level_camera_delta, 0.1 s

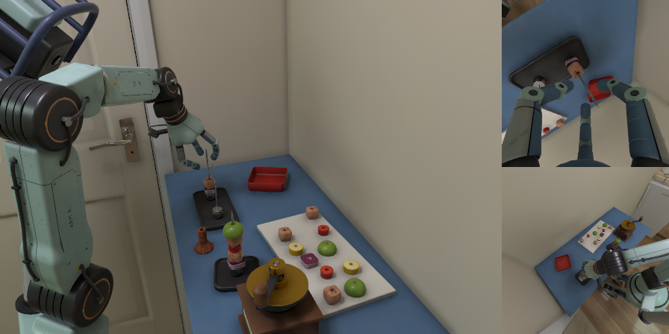R -155 461 1014, 29 89 34, 58 -45 68, 42, tips 0 -29 146, 25 14 147, -25 15 146. Base. Camera 605, -2 44 90, 100 5 0

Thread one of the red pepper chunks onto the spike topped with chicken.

R499448487499501501497t500502500i497499499m502499499
